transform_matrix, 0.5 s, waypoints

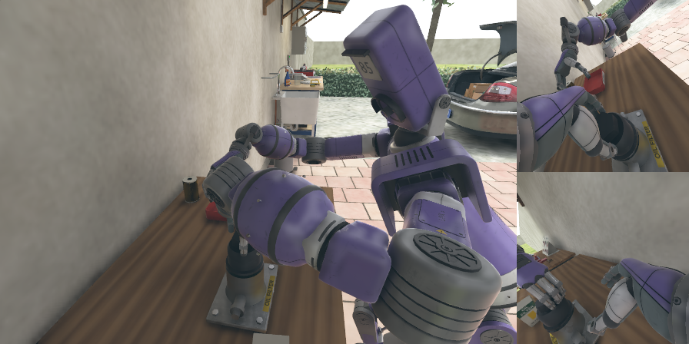R 541 162 1056, -46 60 -65, 79 61 0, 75, tips 15 2 125, 21 92 126, 4 92 125, -12 93 122. L 431 303 1033, 0 0 -100, -45 89 0, 61, tips 15 -9 124, 22 -84 125, 4 -85 126, -13 -85 122. Base. Camera 211 748 1428, 34 -84 -42, -93 -37 -1
right matrix: -0.395 0.793 -0.465 0.541 0.516 0.610 0.602 0.162 0.760 -0.002 -0.649 1.056; gripper: 0.075; thumb: 0.015 0.002 0.125; index: 0.021 0.092 0.126; middle: 0.004 0.092 0.125; ring: -0.012 0.093 0.122
left matrix: -0.894 -0.448 -0.005 0.431 -0.448 0.894 0.000 0.303 0.004 0.002 -1.000 1.033; gripper: 0.061; thumb: 0.015 -0.009 0.124; index: 0.022 -0.084 0.125; middle: 0.004 -0.085 0.126; ring: -0.013 -0.085 0.122
base: 0.000 0.000 0.000

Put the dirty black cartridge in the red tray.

right matrix: -0.395 0.792 -0.465 0.542 0.515 0.610 0.602 0.162 0.761 -0.002 -0.649 1.056; index: 0.021 0.091 0.126; ring: -0.012 0.092 0.122
left matrix: -0.817 0.577 0.005 0.431 0.577 0.817 0.000 0.302 -0.004 0.002 -1.000 1.034
